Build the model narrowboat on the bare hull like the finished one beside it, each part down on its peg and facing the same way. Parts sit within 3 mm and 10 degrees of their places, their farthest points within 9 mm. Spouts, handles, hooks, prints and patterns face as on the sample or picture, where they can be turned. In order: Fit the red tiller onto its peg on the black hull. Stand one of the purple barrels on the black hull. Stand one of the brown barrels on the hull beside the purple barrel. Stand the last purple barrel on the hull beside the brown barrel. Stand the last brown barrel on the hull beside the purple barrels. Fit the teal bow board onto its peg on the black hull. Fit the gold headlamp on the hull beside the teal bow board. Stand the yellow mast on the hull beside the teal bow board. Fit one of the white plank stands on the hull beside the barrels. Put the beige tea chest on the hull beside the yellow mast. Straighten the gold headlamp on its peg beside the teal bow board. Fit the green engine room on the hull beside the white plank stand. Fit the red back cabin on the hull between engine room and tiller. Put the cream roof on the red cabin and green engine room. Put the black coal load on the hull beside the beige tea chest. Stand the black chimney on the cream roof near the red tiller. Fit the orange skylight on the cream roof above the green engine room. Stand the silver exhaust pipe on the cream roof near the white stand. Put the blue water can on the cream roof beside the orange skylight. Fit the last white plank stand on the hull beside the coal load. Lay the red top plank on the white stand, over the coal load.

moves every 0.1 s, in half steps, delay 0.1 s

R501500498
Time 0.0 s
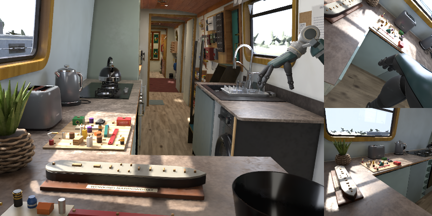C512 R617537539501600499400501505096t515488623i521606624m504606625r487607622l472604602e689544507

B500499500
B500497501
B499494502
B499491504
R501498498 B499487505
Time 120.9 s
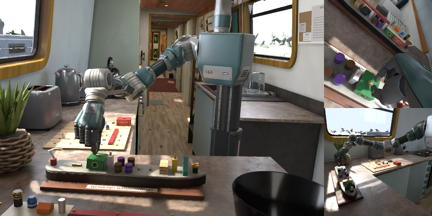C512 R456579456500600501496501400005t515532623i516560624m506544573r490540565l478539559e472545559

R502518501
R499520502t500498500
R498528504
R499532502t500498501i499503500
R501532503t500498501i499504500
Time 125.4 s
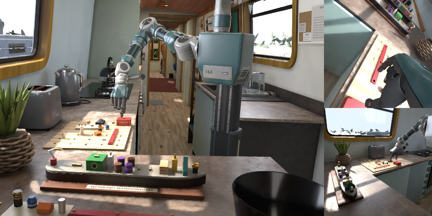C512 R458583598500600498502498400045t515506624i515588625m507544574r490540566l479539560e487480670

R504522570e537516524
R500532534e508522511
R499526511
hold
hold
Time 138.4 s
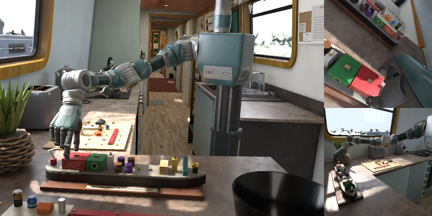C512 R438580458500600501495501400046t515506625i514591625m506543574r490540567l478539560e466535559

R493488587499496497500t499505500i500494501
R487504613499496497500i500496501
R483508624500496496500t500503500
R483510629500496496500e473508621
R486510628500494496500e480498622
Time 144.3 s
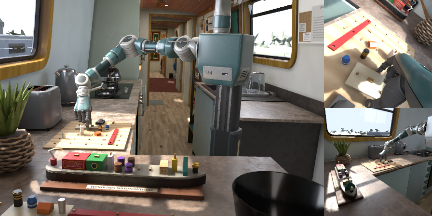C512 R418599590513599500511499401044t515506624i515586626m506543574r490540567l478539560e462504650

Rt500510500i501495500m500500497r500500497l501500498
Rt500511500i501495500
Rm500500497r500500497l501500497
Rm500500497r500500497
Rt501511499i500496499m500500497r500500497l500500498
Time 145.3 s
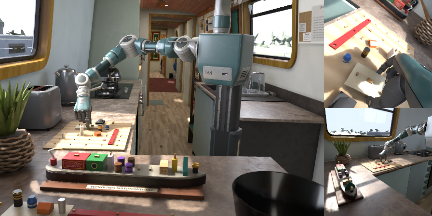C512 R418599590513599500511499401036t515510624i515580625m506543566r490540560l479540554e462504650

R504498497r499501499
R504482497
R505460496
R507432486
R512416468
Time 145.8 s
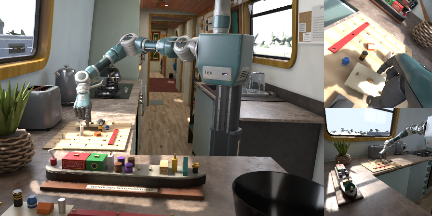C512 R418593589513599500511499401035t515512624i515581626m506544565r490541558l478541552e462502651

R519426433
R526450401500504500500
R533472380
R531482374500506500500
R531486374
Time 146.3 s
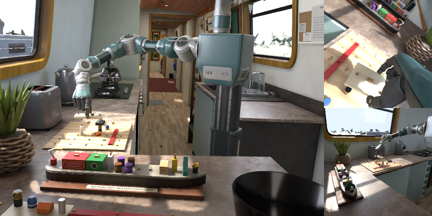C512 R424579566513599500509499400035t515512625i515581626m506544565r490541558l478541552e462502650

R532486377498506499500
R534486378
R534486378499506502500
R532486377499506502500e475552413
R532486377500506500500e479544406
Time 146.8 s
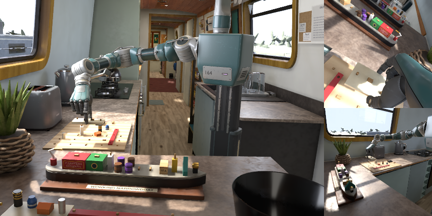C512 R432576529513599499504499400035t515512625i515581626m506544565r490541558l478541552e454522630

R532486377e483536399
R532488377499504502500e489532395
R532486377499506502500t500507499r500501499e493522391
R534486378499506502500
R532486377499504502500
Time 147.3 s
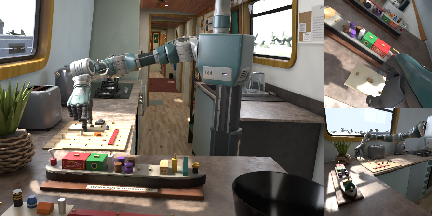C512 R439573499513599499499499400036t515512624i515581626m506544565r490542558l478541552e451528607

R532488377500504500500
R531486379500506500500
R532488381499506502500
R529498391
R524512409499504502500
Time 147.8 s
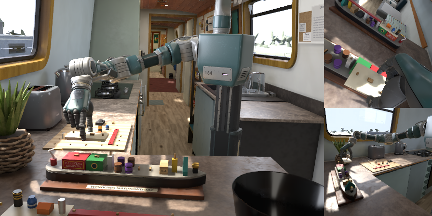C512 R447570467513599499495500400036t515512624i515581626m506544565r490542558l478541552e456529575

R514530447
R507538481
R502528501
hold
hold
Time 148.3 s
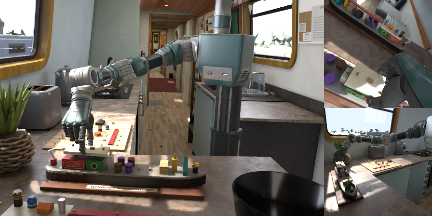C512 R449577456513599499494499400036t515512624i515581626m506544565r490542558l478541552e463531562

R504500502
hold
hold
hold
R503498504
hold
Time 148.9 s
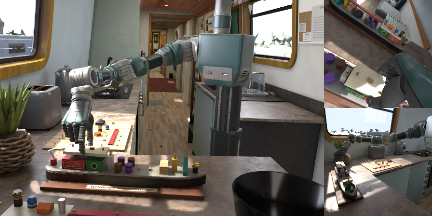C512 R449577457512599499494499400036t515512624i515581626m506544565r490542558l478541552e463531562

hold
hold
R504506502498500499500
R502514501497500496500
R502514501
R503508499
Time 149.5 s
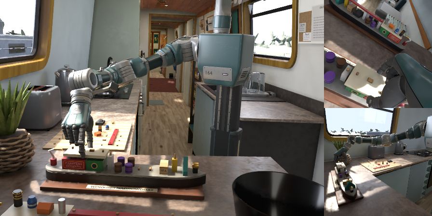C512 R449579457514599498494499400036t515512624i515581626m506544565r490542558l478541552e463532562

R504506500
R504506502
R504508502
R504508502
hold
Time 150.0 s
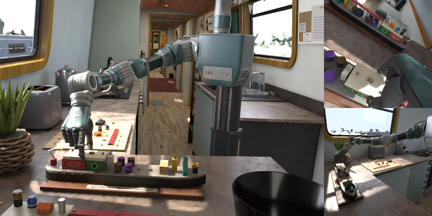C512 R449581457514599497494498400036t515512624i515581626m506544565r490542558l478541552e463533562

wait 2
R504502502t500504500i501497500
R504500502t500501500i500500501
Rt500499500i500501500
Rt500498500i500501500
Rt500497500i500502499
R504494502t500497500i500503500
R503478504t500496500i500505500m500499504r500499502l500499502e496486500
R502460510m500500506r500497503l500499504e487480507
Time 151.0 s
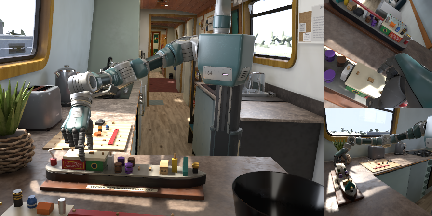C512 R449581457514599498494498400041t515508624i515585626m506544565r490542558l478541552e463533562

R499460538499500502500m500500506r500499506l500499503e474486538
R495470570m500500505
R491490601501500503500m500500504r500501503l501500502
R489504618r500500502
R489514622501500503500r500500502
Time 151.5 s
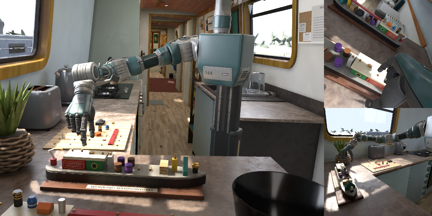C512 R447575473512599497494498400045t515506624i515588626m506544573r490541564l478540557e456531577

R489514622l500500502
R489514622501500503500r500500501
R489512622
R489512622501498503500l501500501
R487512621
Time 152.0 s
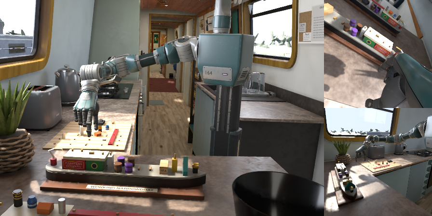C512 R443578506510599497493498400045t515506624i515588626m506544574r490540566l478539559e451530610

R487514621501500503500
R489514622
R489514622501500503500
R487512621501500503500
R487514621501500503500
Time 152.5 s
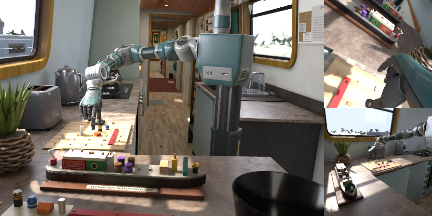C512 R438582539507600497494497400045t515506624i515588626m506544574r490540566l479539559e456517639

R487514621503500504500
R487514621
R487512621501500503500e541436548
R487514621
R487512621501500503500
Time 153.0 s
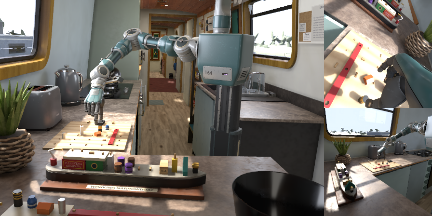C512 R434586572504600498494498400045t515506624i515588626m506544574r490540566l479539559e466495655

R487514621501500503500
R486512619501500503500
R489512609501500503500e545510544
R492512595501500503500e543526543
R496514568e528528528
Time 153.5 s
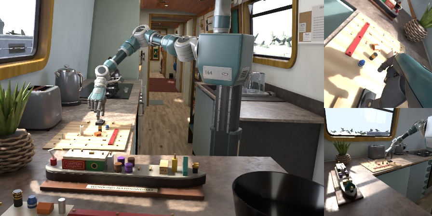C512 R429589603501600497493498400045t515506624i515588626m506544574r490540566l479539559e478490666

R498516544e518528518
R499510520502500501500e507518508
hold
hold
hold
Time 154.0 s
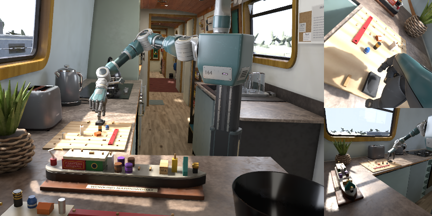C512 R429592612501600498493498400045t515506624i515588626m506544574r490540566l479539559e483495671

hold
hold
R500498496
hold
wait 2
R499510493500498500500
